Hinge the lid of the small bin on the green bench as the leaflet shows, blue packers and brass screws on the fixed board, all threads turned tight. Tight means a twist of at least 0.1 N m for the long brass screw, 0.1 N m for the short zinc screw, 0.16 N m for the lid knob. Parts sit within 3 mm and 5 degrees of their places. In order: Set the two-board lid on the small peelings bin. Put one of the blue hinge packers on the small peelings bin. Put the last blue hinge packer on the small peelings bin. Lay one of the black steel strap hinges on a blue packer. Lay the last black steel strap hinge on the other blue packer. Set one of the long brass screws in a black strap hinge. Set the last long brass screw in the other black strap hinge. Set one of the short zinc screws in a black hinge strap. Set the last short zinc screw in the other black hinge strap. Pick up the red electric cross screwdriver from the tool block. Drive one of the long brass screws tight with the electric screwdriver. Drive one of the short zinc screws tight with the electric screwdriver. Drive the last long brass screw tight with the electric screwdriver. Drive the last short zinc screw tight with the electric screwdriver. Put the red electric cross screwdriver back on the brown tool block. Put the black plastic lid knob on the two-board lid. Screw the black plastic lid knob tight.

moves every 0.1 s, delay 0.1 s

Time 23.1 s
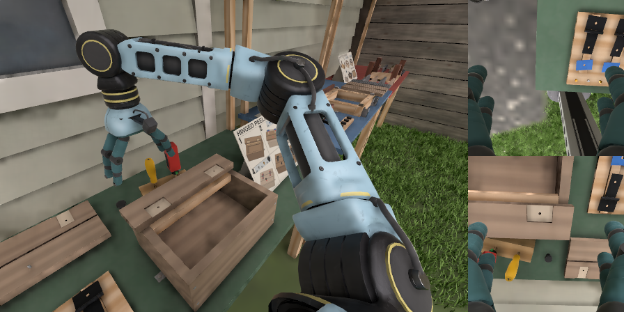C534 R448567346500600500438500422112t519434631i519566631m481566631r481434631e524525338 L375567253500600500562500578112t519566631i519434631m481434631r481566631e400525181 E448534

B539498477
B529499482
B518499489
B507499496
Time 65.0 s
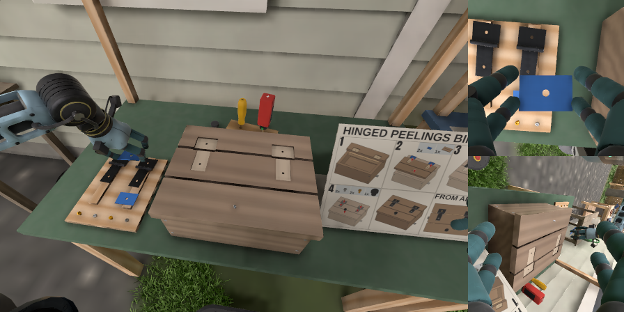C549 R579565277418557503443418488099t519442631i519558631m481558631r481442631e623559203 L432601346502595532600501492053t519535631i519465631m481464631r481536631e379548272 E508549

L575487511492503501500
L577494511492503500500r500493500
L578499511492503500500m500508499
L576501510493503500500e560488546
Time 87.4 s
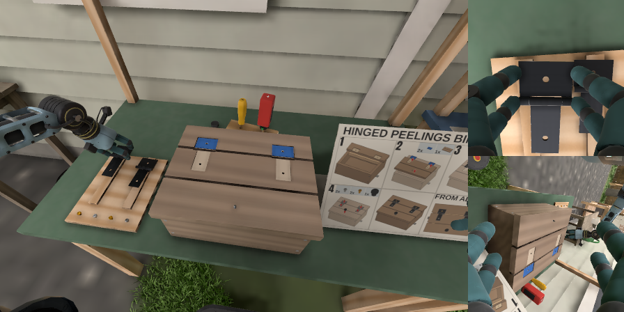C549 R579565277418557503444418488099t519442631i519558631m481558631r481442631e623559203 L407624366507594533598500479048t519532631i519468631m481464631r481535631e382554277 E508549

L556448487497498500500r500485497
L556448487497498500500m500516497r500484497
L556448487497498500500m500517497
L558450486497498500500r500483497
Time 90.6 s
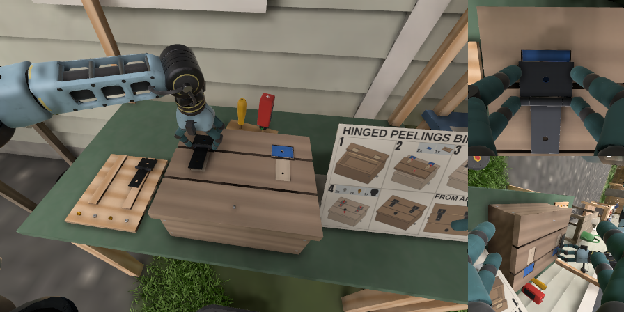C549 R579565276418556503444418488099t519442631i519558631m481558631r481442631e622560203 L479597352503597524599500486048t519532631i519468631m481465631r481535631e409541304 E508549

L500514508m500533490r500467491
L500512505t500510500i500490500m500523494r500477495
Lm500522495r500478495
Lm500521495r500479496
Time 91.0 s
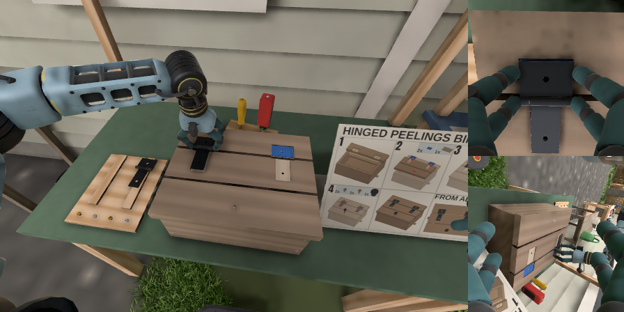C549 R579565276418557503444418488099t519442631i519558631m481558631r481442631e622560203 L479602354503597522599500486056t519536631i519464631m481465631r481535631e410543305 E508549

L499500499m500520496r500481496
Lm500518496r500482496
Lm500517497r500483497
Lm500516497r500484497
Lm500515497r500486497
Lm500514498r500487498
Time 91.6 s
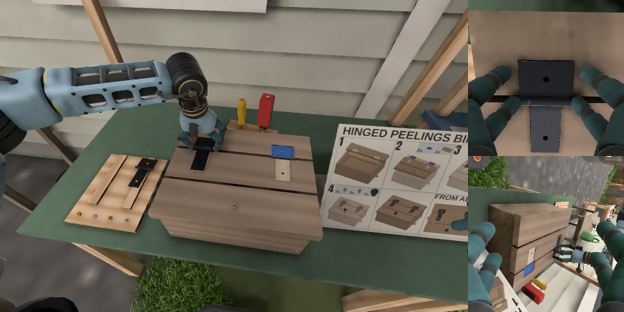C549 R579565276418556503444418488099t519442631i519558631m481558631r481442631e622560203 L479602354503597523599500486067t519542631i519458631m481465631r481535631e411543305 E508549

Lm500512498r500488498
Lm500511498r500489498
Lm500510498r500490498
Lm500509499r500491499
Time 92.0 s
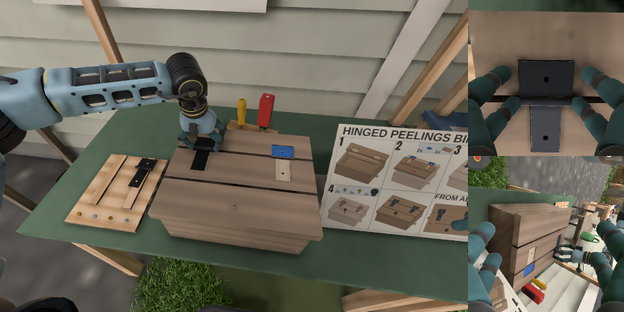C549 R579565276418556503444418488099t519442631i519558631m481558631r481442631e622560203 L479602354503597523599500486067t519542631i519458631m481465631r481536631e411543305 E508549

Lm500507499r500492499
Lm500506499r500493499
Lm500505500r500495500
Lm500504500r500496500
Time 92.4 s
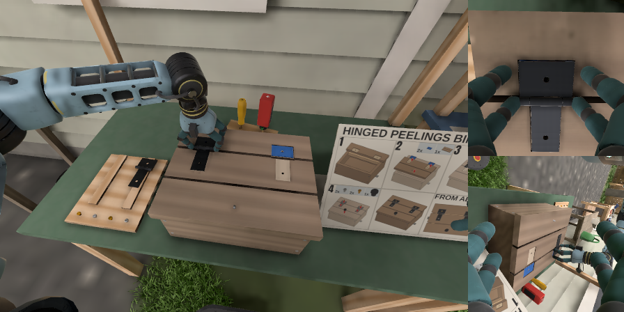C549 R579565276418556503444418488099t519442631i519558631m481558631r481442631e622560203 L479602354503597523599500486067t519542631i519458631m481464631r481536631e411543305 E508549

Lm500503500r500497500
Lm500502500r500498500
Lm500501500r500498500
Lm500499500r500499500
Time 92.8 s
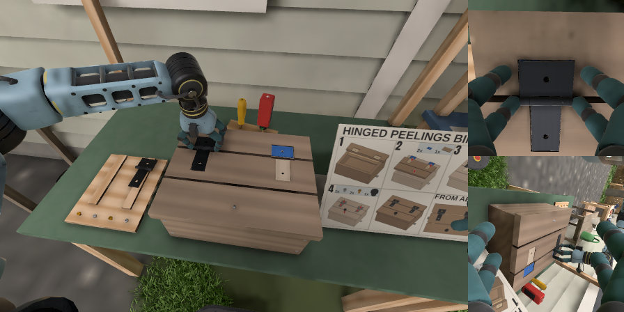C549 R579565276418556503444418488099t519442631i519558631m481558631r481442631e622560203 L479602354503597523599500486067t519542631i519458631m481464631r481537631e411543305 E508549

Lm500498500r500501500
Lm500498500
Lm500497500r500502500
Lm500496500r500503500
Lr500504500
Lm500496500
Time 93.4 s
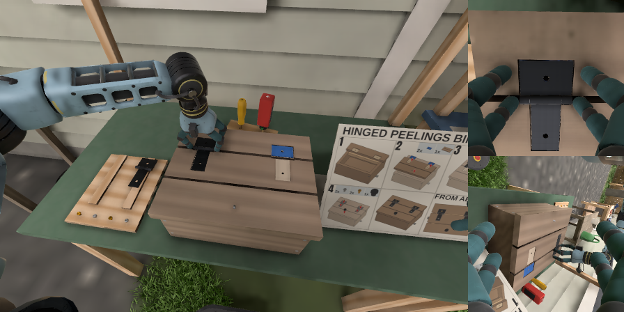C549 R579565276418556503444418488099t519442631i519558631m481558631r481442631e622560203 L479602354503597523599500486067t519542631i519458631m481461631r481539631e411543305 E508549

hold
Lm500497500
Lm500497499
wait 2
L495489500t500503500i500496500m500495500r500504500
L488480501501500500500m500497501
L470478503502501499500t500503500i500497500m500499501
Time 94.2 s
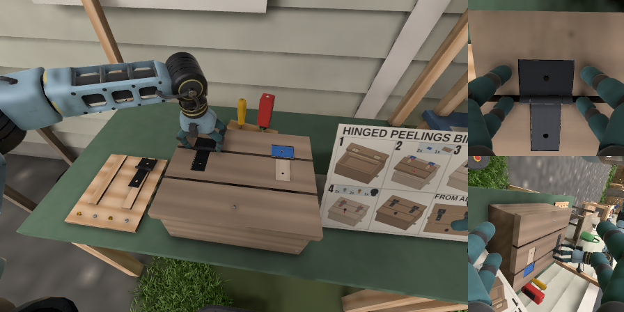C549 R579565276418556503444418488099t519442631i519558631m481558631r481442631e622560203 L479602354503597522599500486068t519542631i519458631m481456630r481542631e410543305 E508549

L452484505
L437490508502502499500
L429494509503502500500
L426498510503502500500
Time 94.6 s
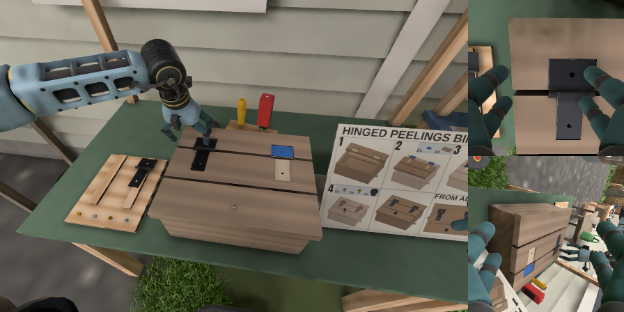C549 R579565276417556503444418488099t519442631i519558631m481558631r481442631e622560203 L468596356504597524599499485073t519545631i519455631m481455631r481545631e402542300 E508549

L426503510504502500500
L430516509
L436529508503501500500e474511470
L445544507503501500500
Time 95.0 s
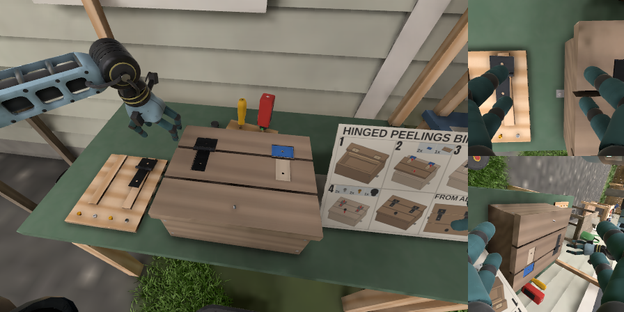C549 R579565277418556503444418488099t519442631i519558631m481558631r481442631e622560203 L447596359506596528599499483073t519545631i519455631m481455631r481545631e390545289 E508549

L453554506504502500500
L459560505504502500500
L463561504504502500500
L469554503
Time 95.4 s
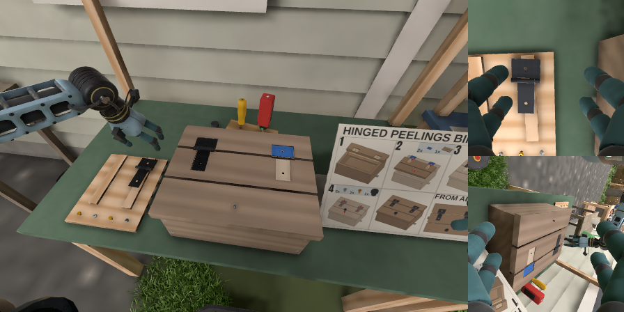C549 R579565277418557503444418488099t519442631i519558631m481558631r481442631e623560203 L431611362506595530598499481073t519545631i519455631m481455631r481545631e385550282 E508549

L475543502503501500500
L484528501
hold
hold
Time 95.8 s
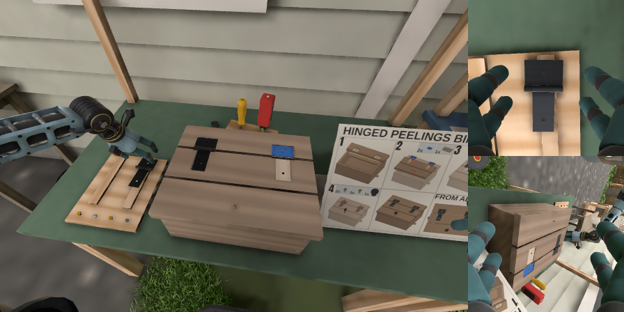C549 R579565277418557503443418488099t519442631i519558631m481558631r481442631e623560203 L423625363507594533598500480073t519545631i519455631m481455631r481545631e384553280 E508549

hold
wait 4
L501499499
hold
hold
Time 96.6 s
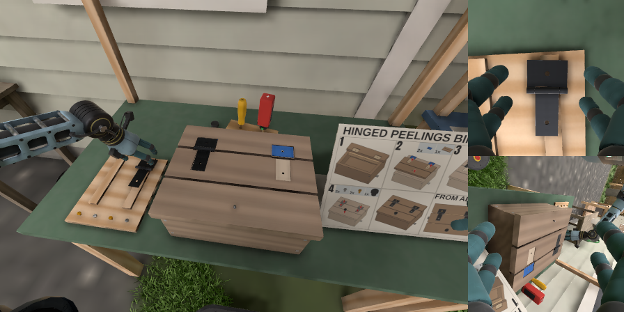C549 R579565277418557503444418488099t519442631i519558631m481558631r481442631e623560203 L422627363507594533598500480073t519545631i519455631m481455631r481545631e383554280 E508549

hold
hold
L501508500
L501517501
L501523501
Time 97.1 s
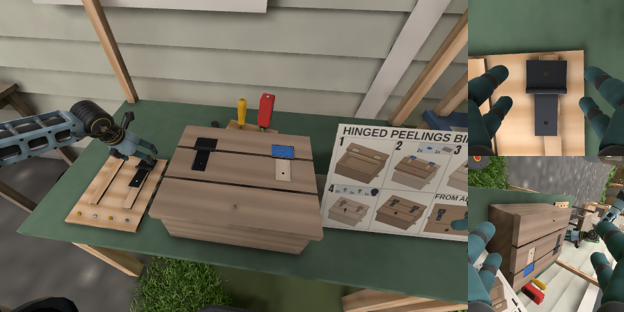C549 R579565277418557503444418488099t519442631i519558631m481558631r481442631e623560203 L423627363507594533598500480073t519545631i519455631m481455631r481545631e384554280 E508549

L501524500
L500522499
L500519499
L500513499
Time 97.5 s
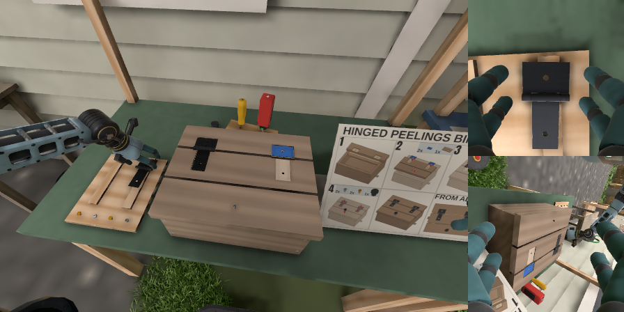C549 R579565277418557503444418488099t519442631i519558631m481558631r481442631e623560203 L423634364507594533598500480073t519545631i519455631m481455631r481545631e385556282 E508549

hold
hold
Lt500493500i500505500m500505500r500494500
Lt500487500i500511500m500511500r500488500
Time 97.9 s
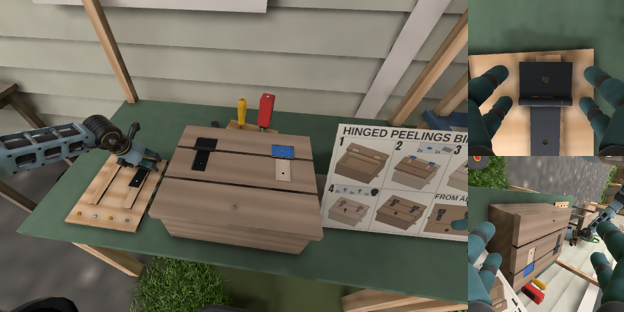C549 R579565277418557503444418488099t519442631i519558631m481558631r481442631e623560203 L423638364507594533598500480073t519545631i519455631m481455631r481545631e385557283 E508549

Li500511500m500511500
Lt500495500i500505500m500509500r500495500
Lt500498500i500505500m500500499
Lt500497500i500505499m500506499r500494499
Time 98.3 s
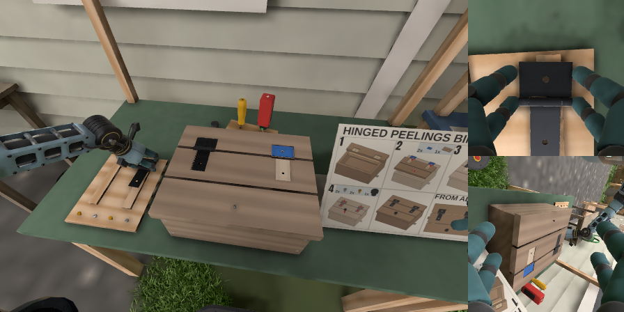C549 R579565277418557503444418488099t519442631i519558631m481558631r481442631e623560203 L423638364507594533598500480052t519533631i519465631m481463631r481537631e386557283 E508549

Lt500491499i500513498m500514498r500485498
Lt500486497i500520495m500523496r500476495
Lt500490497i500516496m500521496r500479496
Lt500507501i500493501m500504500r500496500
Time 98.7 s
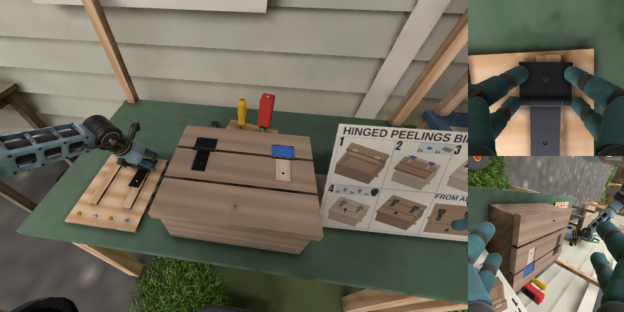C549 R579565277418557503444418488099t519442631i519558631m481558631r481442631e623560203 L423638364507594533598500480028t519523629i519479629m481464631r481535631e385557283 E508549

Lm500505500r500496500
Lm500506500r500495500
Lm500507500r500494500
Lm500508499r500493499
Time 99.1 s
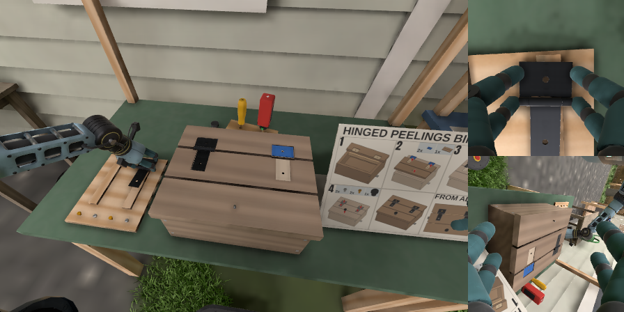C549 R579565277418557503444418488099t519442631i519558631m481558631r481442631e623560203 L423638364507594533598500480046t519532631i519469631m481464631r481536631e385557283 E508549

Lm500509499r500492499
L500497499m500510499r500491499
L501487499m500511499
L503473499r500490499
L509457497m500512499r500489499
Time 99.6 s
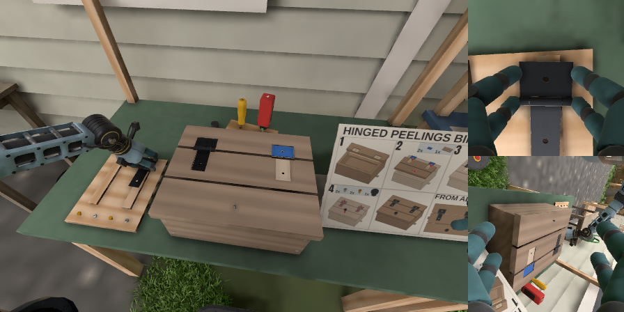C549 R579565277418557503444418488099t519442631i519558631m481558631r481442631e623560203 L423636364507594533598500480047t519532631i519469631m481464631r481536631e385557283 E508549

L517444495499500500500e497484497
L525435492498499500500m500513498r500488498
L529430492m500514498r500487498
L532429491498499500500r500486498
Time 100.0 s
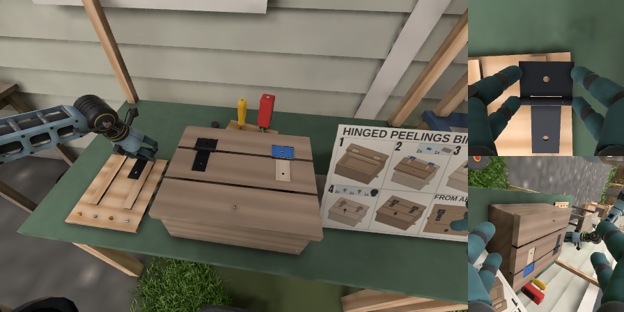C549 R579565277418557503444418488099t519442631i519558631m481558631r481442631e623560203 L428621362507594533598500480048t519532631i519469631m481465632r481536631e384553281 E508549

L534430491498499500500m500515498r500485498
L541436489498499500500
L551446488497499501500m500516497r500484497e519479523
L562463487r500483497
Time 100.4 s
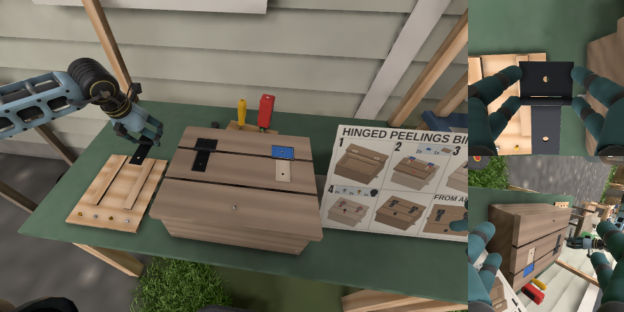C549 R579566277418557503444418488099t519442631i519558631m481558631r481442631e623560203 L439601360507595532598499482048t519532631i519469631m481465632r481536631e385549283 E508549

L570479487497499501500m500517497r500482497
L574491486m500518497
L576498486498499500500r500481496
L577501486m500519496
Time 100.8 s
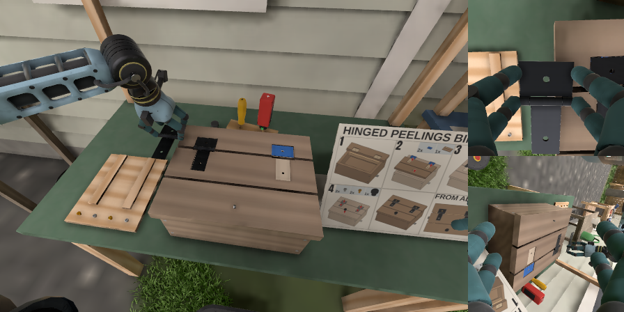C549 R579565277418557503443418488099t519442631i519558631m481558631r481442631e622560203 L459593356505596529598500483048t519532631i519469631m481465631r481536631e394543292 E508549

L577502486498499500500r500480496e552491535
L578503486m500520496r500480496e558491533
L577503486498499500500r500479496
L577503486m500521495r500478496
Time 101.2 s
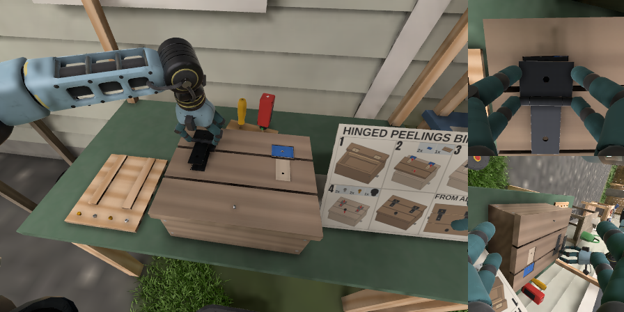C549 R579565276418557503443418488099t519442631i519558631m481558631r481442631e622560203 L482594352504596527599501484048t519532631i519469631m481465631r481535631e409540303 E508549

L577503486499499499500m500522495
L577503486499499499500r500477495
L577503486499499499500m500523495
L576503486499499499500r500476495
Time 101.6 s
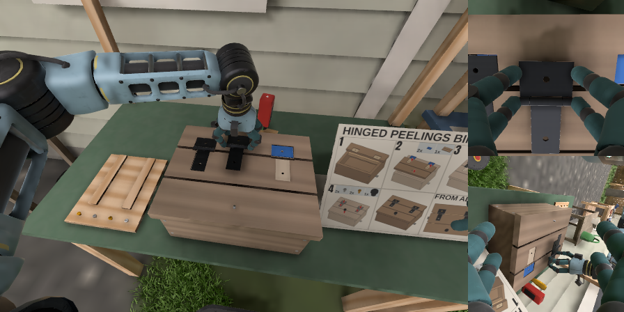C549 R579565276418557503443418488099t519442631i519558631m481558631r481442631e622560203 L506595349503597526599501485048t519532631i519469631m481465631r481535631e428539311 E508549

L574503486499499499500m500524494r500475495
L564502487
L551501490499500499500r500474494
L532500493m500525493
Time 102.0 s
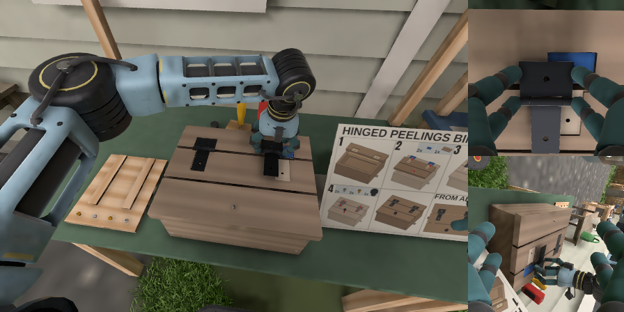C549 R579565276418557503444418488099t519442631i519558631m481558631r481442631e622560203 L527597345503597524599501486048t519532631i519469631m481465631r481535631e449540312 E508549

Lr500473494
Lm500526493
Lr500472493
Lm500527493r500471493
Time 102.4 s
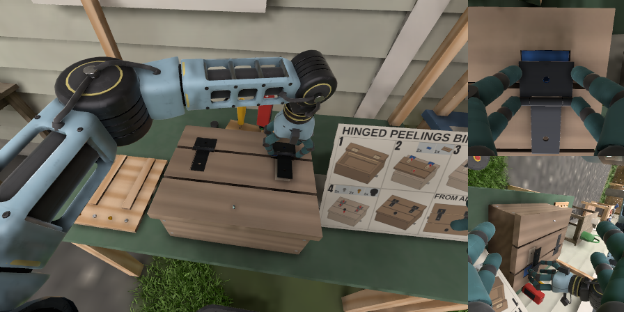C549 R579565276418557503444418488099t519442631i519558631m481558631r481442631e622560203 L533597344503597523599500486048t519532631i519469631m481465631r481535631e457541310 E508549

hold
Lm500528493r500470493
L499499499r500470492
Lm500529492r500469492
L498499500
Lm500530492r500468491
hold
Lr500467491
Lm500531491
Lr500466490
Lm500532491
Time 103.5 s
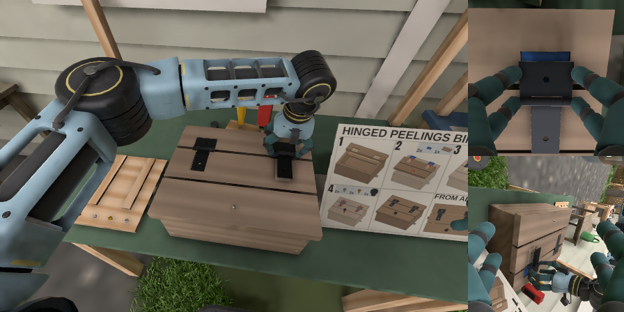C549 R579565276418556503444418488099t519442631i519558631m481558631r481442631e622560203 L533597344504597524599500486048t519532631i519469631m481465631r481535631e457541310 E508549

L499502501r500465490
L499508504m500533490r500465489
L499513506500500501500r500464489
L499514505m500534490
L499511503t500510500i500489500m500524494r500473493
